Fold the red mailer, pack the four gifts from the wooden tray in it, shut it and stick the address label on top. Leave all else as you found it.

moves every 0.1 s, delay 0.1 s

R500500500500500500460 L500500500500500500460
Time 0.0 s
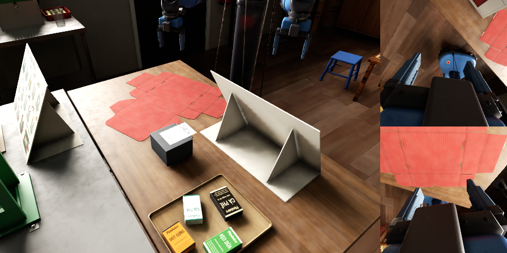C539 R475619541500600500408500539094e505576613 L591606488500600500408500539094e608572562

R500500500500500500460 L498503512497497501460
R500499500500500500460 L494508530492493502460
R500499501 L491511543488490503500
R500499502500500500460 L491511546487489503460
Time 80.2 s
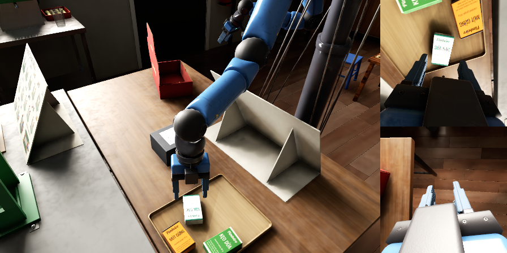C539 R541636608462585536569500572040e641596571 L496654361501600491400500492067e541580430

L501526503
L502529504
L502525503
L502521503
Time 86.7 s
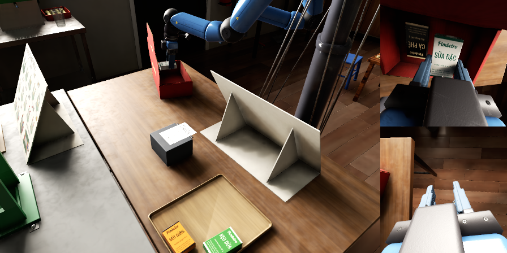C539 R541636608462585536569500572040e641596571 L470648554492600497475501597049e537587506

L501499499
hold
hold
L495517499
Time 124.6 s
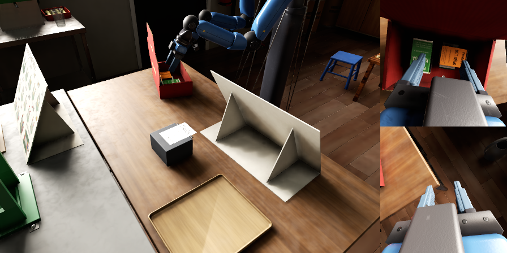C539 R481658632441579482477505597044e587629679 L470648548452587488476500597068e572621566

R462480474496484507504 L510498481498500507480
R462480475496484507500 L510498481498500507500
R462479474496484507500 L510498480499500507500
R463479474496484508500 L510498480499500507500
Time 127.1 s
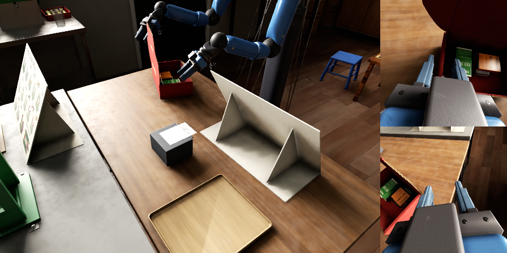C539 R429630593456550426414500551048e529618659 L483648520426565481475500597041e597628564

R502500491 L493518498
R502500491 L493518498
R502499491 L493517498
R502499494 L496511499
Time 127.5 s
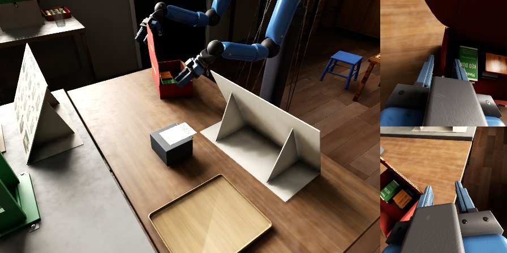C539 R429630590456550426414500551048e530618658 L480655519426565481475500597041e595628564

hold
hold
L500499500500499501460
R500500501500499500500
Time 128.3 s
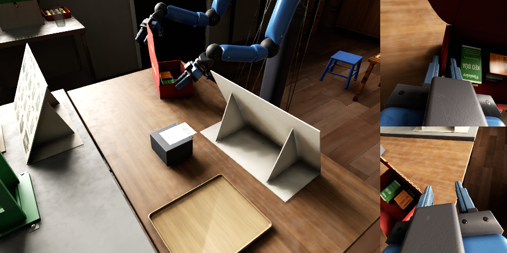C539 R430630588457550425414500550048e529618657 L479658519426564481475500597014e595628563

R502499500
R511499502
R521500503
R526500500500499500500
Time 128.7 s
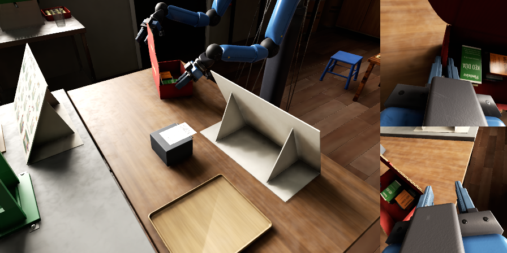C539 R432630589456550425414500551048e531619658 L479658519426564481475500597013e595628563

R526500496500497500500
R522500492500493500500
R518500489500490500500
R512500488500486500500
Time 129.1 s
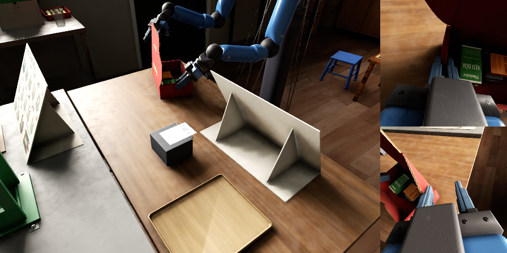C539 R442630588460550424411500546048e538622659 L479658519426564481475500597013e595628563

R507500488499483500500
R504499488499482499500
R504500488500482499500
R504500488500483500500
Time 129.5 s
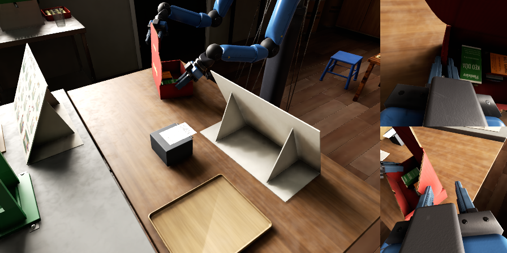C539 R446630583479550416403500525048e532619658 L479658519426564480475500597013e595628563

R504500488500483500500
R503499488500482500500
R503499488500482500500
R503499487500483500500
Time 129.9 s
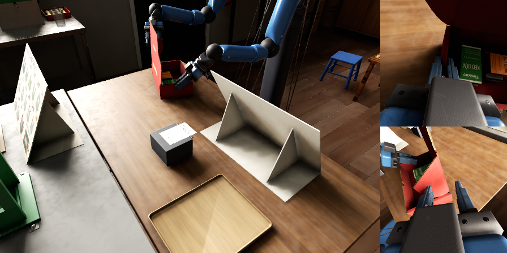C539 R447630578502550414400500498048e521612654 L479658519426564480475500597013e595628564

R503499487500484500500
R502499484500488500500
R501500481500493500460
R499500479500497500460
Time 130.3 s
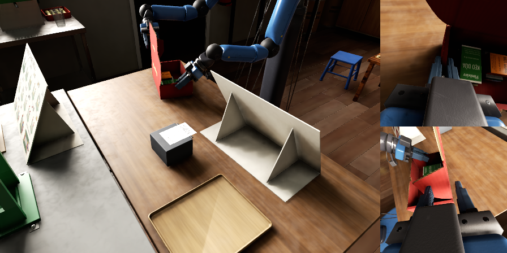C539 R448630572522550416403500474049e510602649 L479658519426564480475500597013e595628564

R498500481500499500460
R498500488
R499500496
R500500500500501500490
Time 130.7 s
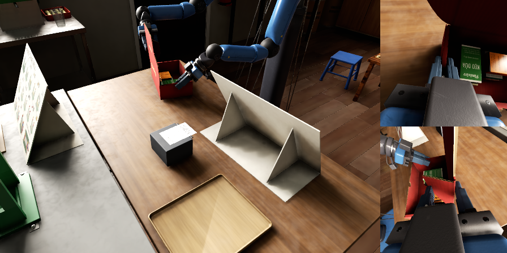C539 R448630565526550417404500471038e506596644 L479658519426564480474500597013e595628563

R500500500500501500490
R500500500500500500490
R500500500500500500490
R500500500500500501490
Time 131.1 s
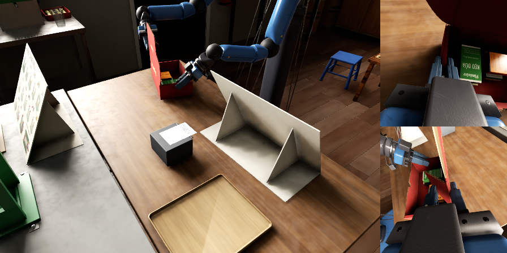C539 R448630565525550417404500471029e506596644 L479658519426564480474500597013e595628563

hold
R500499500500501500490
R500499500500501500490
R500500500500500500494
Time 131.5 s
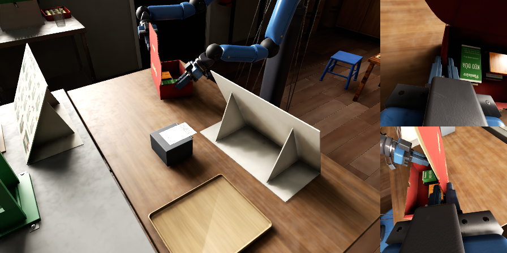C539 R447630565525550417404500471011e507596644 L479658519426564481475500597013e595628563

R500500499500500500494
hold
L500499500500500500521
hold
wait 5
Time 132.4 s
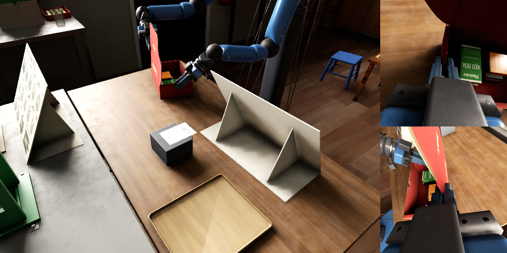C539 R447630565525550417404500471008e506596644 L479658519426564481475500597013e595628563

hold
hold
R500500500
L501498500
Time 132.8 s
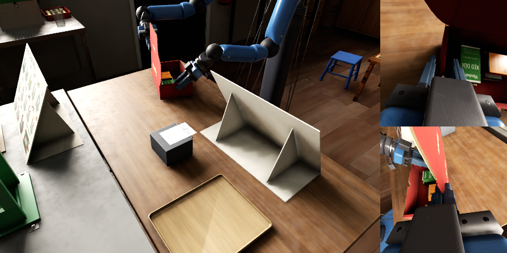C539 R447630565525550417404500471007e506596644 L479657519426564481475500597034e595628563

L505487501
L510473502500501500492
L509463500500505500500
L505459495500509501480
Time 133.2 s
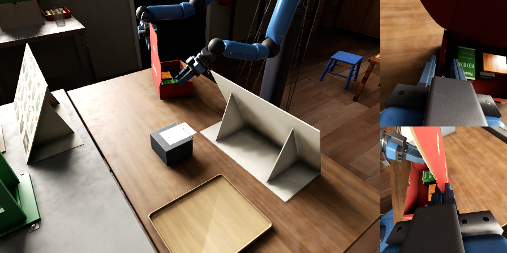C539 R447630565525550417404500471007e506596644 L482649519425564482476500597034e596628564

L498462487501514502500
L492468480502517502490
L485476473502518502500
L481482469501519502495
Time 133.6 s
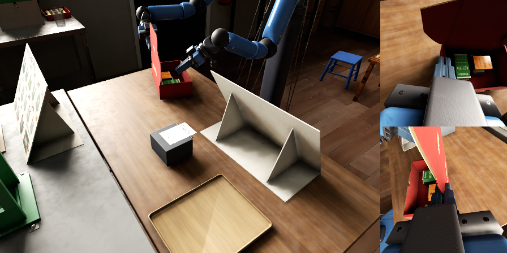C539 R448630565525550417404500471007e507596644 L480634513422562500498498600003e590626557

L487486465500519502500
L493488462499518501500
L486494468499518501500
L475500477499517502500
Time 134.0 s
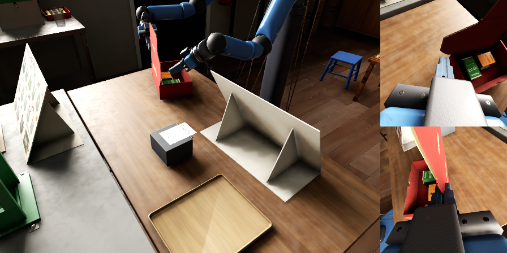C539 R447630565525550417404500471007e506596644 L473628496424560525530499595000e574613535

L472503486500514502500
L473503492500512502500
L473504495500510501500
L480503497500507501500
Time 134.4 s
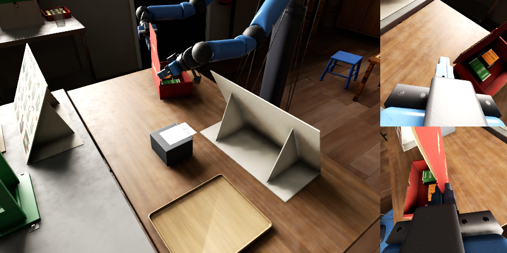C539 R447630565525550417404500471007e506596644 L461630491429558540548500588000e561597523

L491502499
hold
hold
hold
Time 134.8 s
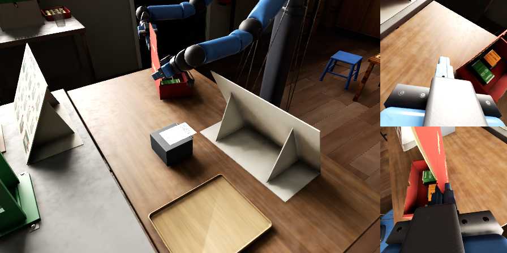C539 R447630565525550417404500471007e506596644 L458630491429557541551500586000e558593521

L502500513
L506500524
L513500524
L519499519
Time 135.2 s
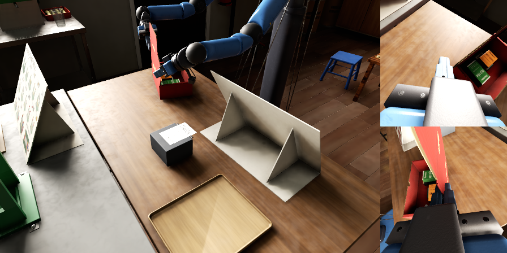C539 R447630565525550417404500471007e506596644 L460630497429558541550500586000e561598525

L522500518
L520500522
L516499527
R502500498500500501500 L512500529
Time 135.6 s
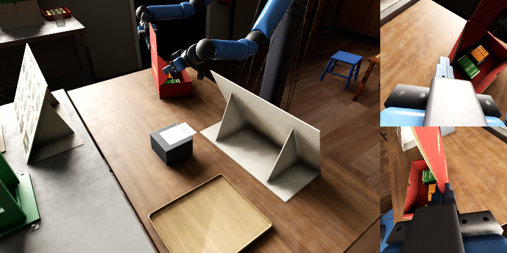C539 R447630565525550417404500471007e506596645 L470630506429558540550501587000e571611535

R504500499499500504500 L510503528
R506501500498500507500 L510506526
R510502501497501512500 L512509518
R514503502496501516500 L514512509
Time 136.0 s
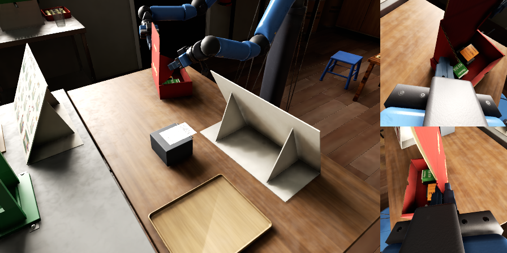C539 R449630566521550416405492471007e509599645 L474632516429557541550500587000e575616541

R516504502495500518500 L514513504
R515505502495500518500 L513514504
R515507502495500518500 L512514504
R515508502495500519500 L512515504
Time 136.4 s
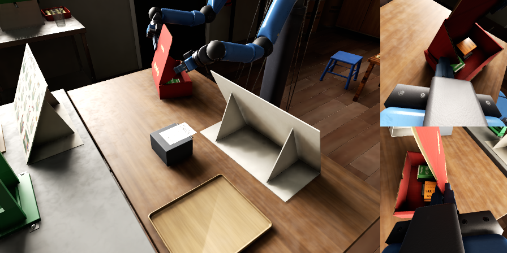C539 R456632568506548412412462473007e525614651 L481638518429557541550500586000e582621545

R514509502495500519500 L511515503
R513510501494500518500 L510516501
R513510501495500518500 L509514496
R512511501495500518500 L509510490
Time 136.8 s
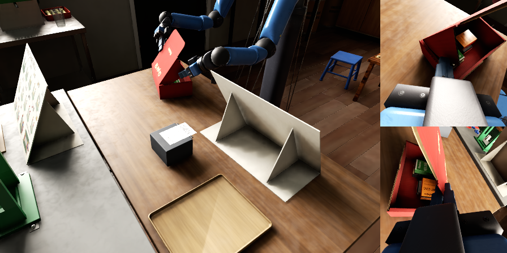C539 R461635569495542409424440476007e534620654 L485644519429557541550500586000e585622547

R510510501495500515500 L509497482500497499500
R508509501496500512500 L510482478499494497500
R505507500498500508500 L510466489498490495500
R503505500498500505500 L510456503497486493500
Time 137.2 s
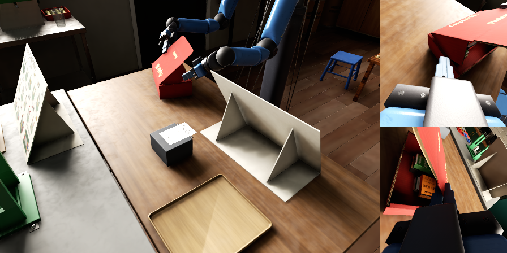C539 R464639570487535407438424480007e543624658 L489640511428560536545499589000e586622545

R502504500498500504500 L510453512497485493500
R502503500499500504500 L508456516498486494500
R502503500499500503500 L504465522499489495500
L500474530499492496500
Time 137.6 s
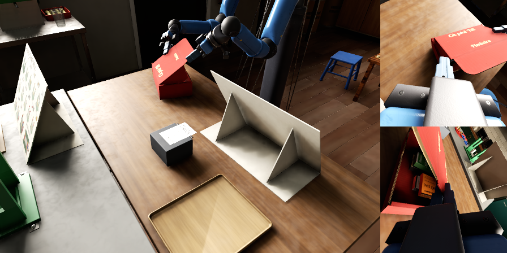C539 R465640570485532407443420481007e545625659 L493621517429568518524500597000e587624549

L495486539499495497500
R500501500499500501500 L491494546
L489500550
R500501500500501500500 L488502552500500500500
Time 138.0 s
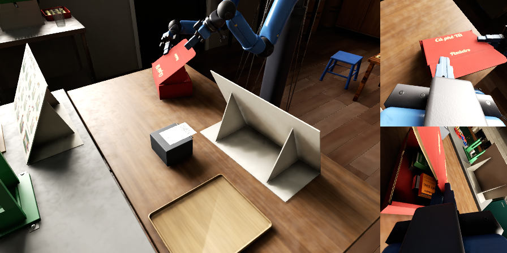C539 R465640570485531406444419482007e546625659 L491615535430571512518500598000e585625556

L488503552
L488503552
L488502552
L489502549
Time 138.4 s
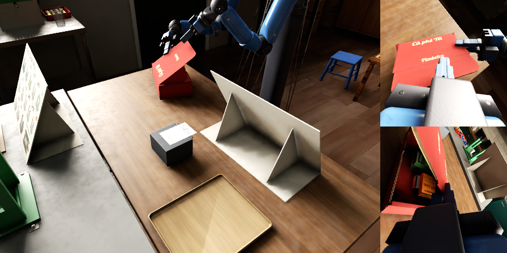C539 R465640570484532406444419482007e546625659 L485616561430571512518501598000e586626566

L494502530
L498501510
hold
hold
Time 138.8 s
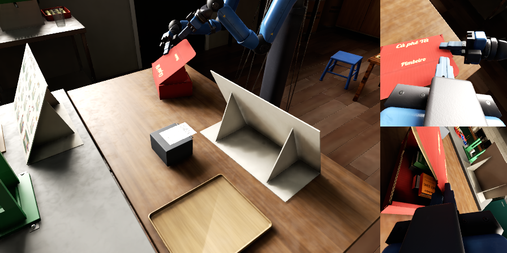C539 R465640570484532406444419482007e546625659 L483617569430571512518500598000e586626568

hold
hold
L505508505500501500500
L509517510
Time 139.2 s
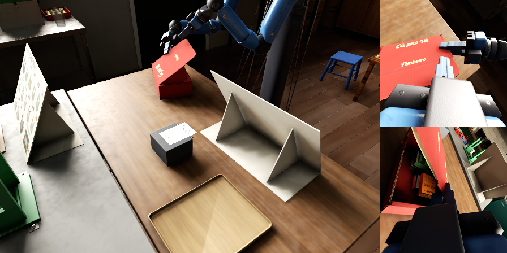C539 R465640570484532406444419482007e547625659 L484618570430571513518500598000e587627569

L510522510500501500500
L509523508
L507524510
L504524512
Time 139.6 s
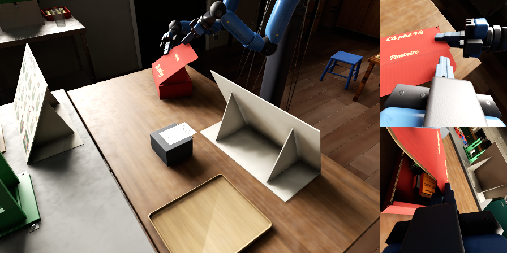C539 R466641570484532406445419482008e547626659 L487627574430570513519500598000e596629570

L498524510
L493523505
L491523502
L493524499
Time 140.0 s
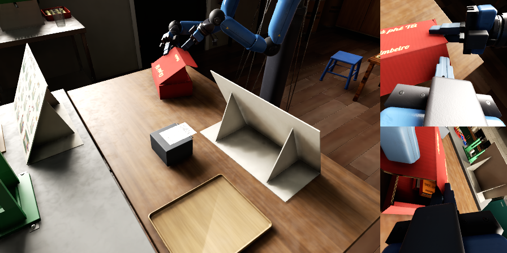C539 R465641570484531406445419482008e547626659 L486635576430570513519501598000e599629571

L496524497
R501497499 L498523495
R501497499500500500500 L492521493
R501498500500500501500 L486516493
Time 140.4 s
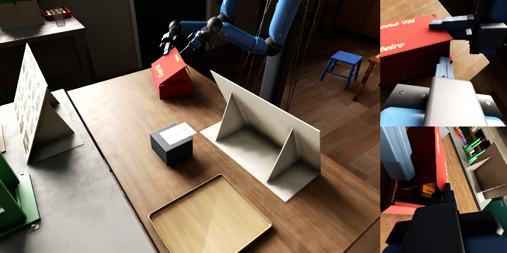C539 R465641570484531406445418482008e547626659 L483644575430570514519500598000e600629571

R503502501498500505500 L490513496
R505507502497500510500 L499512499
R506509503497500512500 L506509501
R506510503497500512500 L508506502
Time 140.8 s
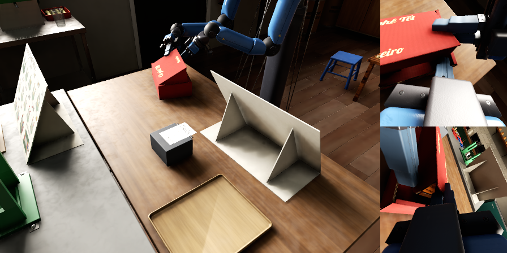C539 R466643570481527406454412484007e549626660 L482649574431571514519500598000e599629570

R505508502498500508500 L504502501
hold
hold
hold
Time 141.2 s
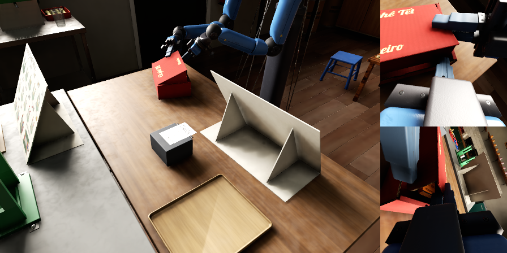C539 R467644570478523405463408487007e552627661 L484651574431571514519500598000e601629571

R503504501499499500500 L508489491500501501500
R503505501499499501500 L515481483500502501500
L510475480
R502503501500500501500 L501473482
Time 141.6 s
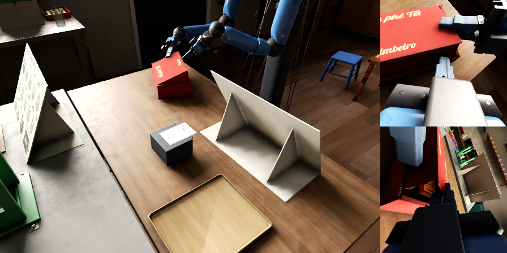C539 R468645570478522405464408487007e552627661 L488646570431571515521500598000e603630570

L492473483500499500500
L485478484500497500500
L480487484500492500500
L478498485500489500500
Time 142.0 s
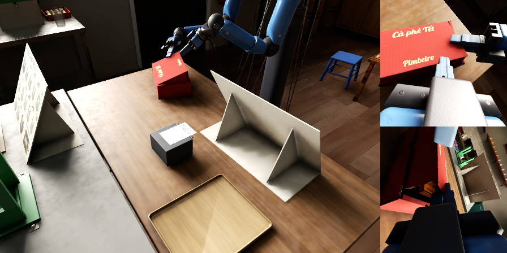C539 R468645570478522405464407487007e552627662 L483635562430570513518500598000e596629568

L483506489500490500500
R500502501500500500507 L490509493500493500500
R501503501 L496507497500496500500
R502505501500500500522
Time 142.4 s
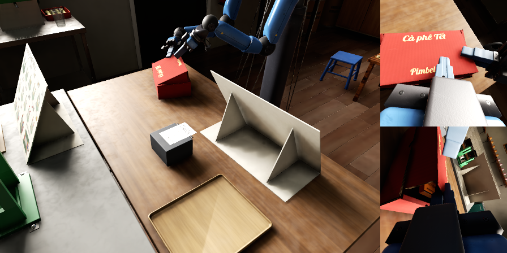C539 R468645570478522405465407487007e552627662 L477638558429571504505500600000e591628568

R502507501
R502505502
R505502508
R509501515
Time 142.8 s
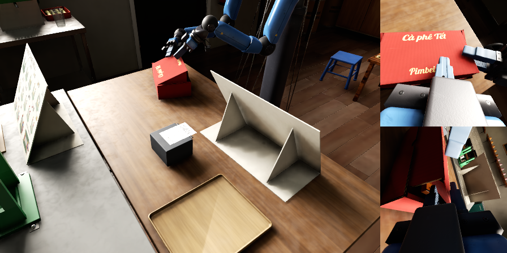C539 R469647571478522405465407487029e553627662 L477638558429571503504500600000e591628568

R509498521
R509495525
R508492528 L501500501
R507491529 L502503500
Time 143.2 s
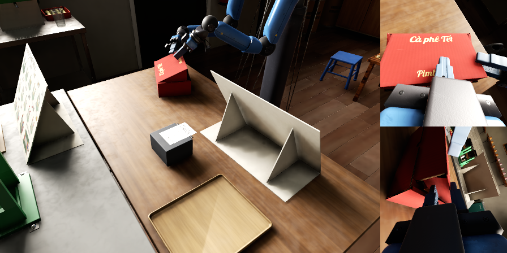C539 R473646581478522405465407487029e559629666 L477638558429571503504500600000e591628568

R504491528 L503511500
R502492526 L505520501
R501494518 L506525501
R501497510 L505524501
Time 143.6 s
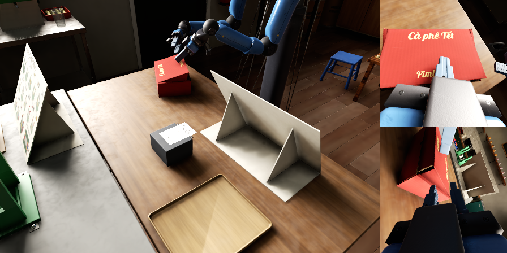C539 R474642593478522405464407487029e564630669 L478644558429570503504500600000e594628568

R500499504 L503519501
L501514501
L501508500
hold
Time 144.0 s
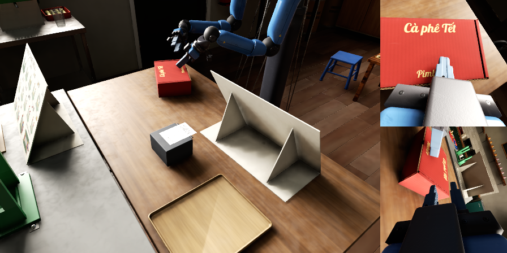C539 R474642594478522405464407487029e565630670 L480651559429571503504500600000e598629569

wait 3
R500499500
hold
hold
R500499500
hold
hold
L502490497500498501500
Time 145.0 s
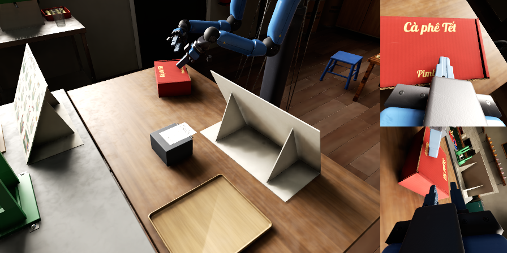C539 R474641594478522405465407487029e565630670 L480651559429571503504500600000e598629569

R501499501500500500505 L505481493501496502510
R502497502 L504482483504492505508
R503497503500500500508 L503489474506488508512
R503496503 L503493470506485509500
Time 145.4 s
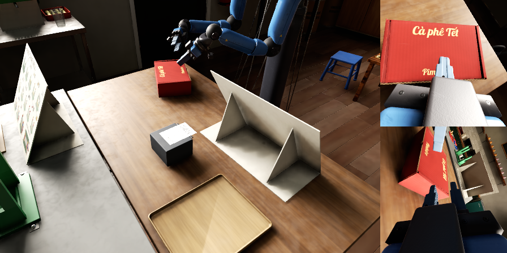C539 R475641595478522405464407487029e565630670 L481646555426568500498497600000e599629569

R503496503500500500509 L503494470506485509507
R503497504 L502493470506485509500
R503497504500500500504 L503494469506485509506
R503496503 L503495469506485509500
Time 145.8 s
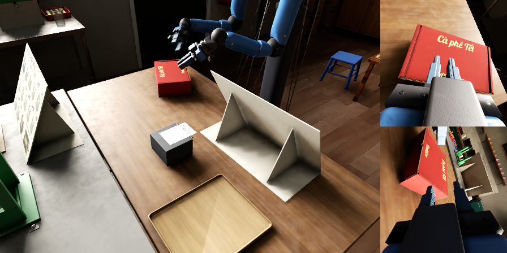C539 R476639596478522405464407487042e567630670 L482643542419558489476486596017e604630569

R503496503500500500504 L503495469506485509506
R503496503 L504495469506485509500
R503496503500499500504 L504496470506485509505
R503497503 L504497470506485509500
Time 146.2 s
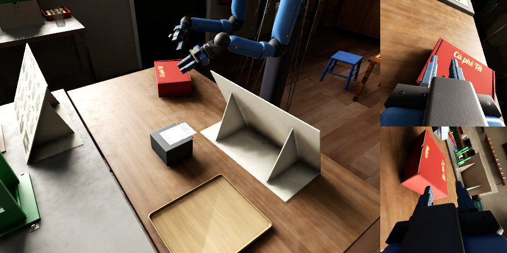C539 R477638598478522405465407487050e568630671 L484641528416548475458472587029e606630569

R503497504500500500503 L504497470506485509506
R503496504 L504497469506485509500
R503496503499500500504 L504497469506485508504
R503497503 L505498469506485508500
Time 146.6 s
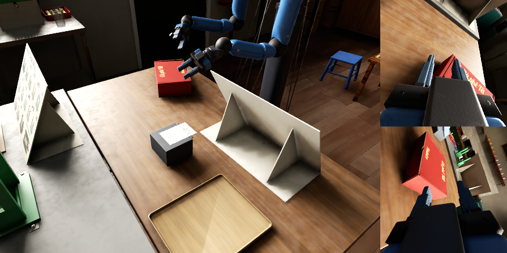C539 R479636599478522405465407487061e570630671 L486639513418539458444456570044e606630569

R503497503500500500500 L505499469506485509500
R503496503 L505499469506485509500
R503496503 L505498469506484509500
R503496503 L506499470506484509500
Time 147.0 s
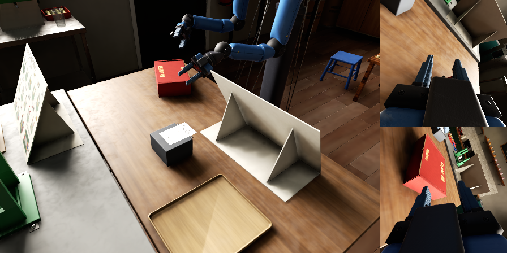C539 R480635601478522405465407487061e571630671 L487639501423534446437444554044e604630567

R503496503 L506500470506485509500
R503496504 L506500470507485509500
R503497504 L506501470507485509500
R503497503 L506501470506485509500
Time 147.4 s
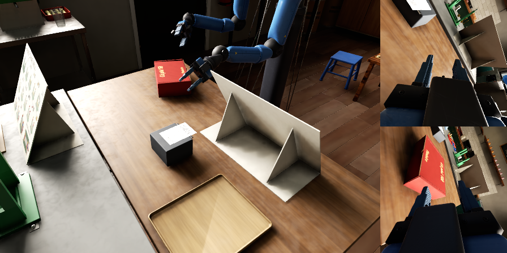C539 R481633602478522405465407487061e572630671 L490639487433530432435431533044e599629565

R503496503 L506502470506485509500
R503496503 L506502470506485509500
R503496503 L507503470507485509500
R503496503 L507504470507485509500
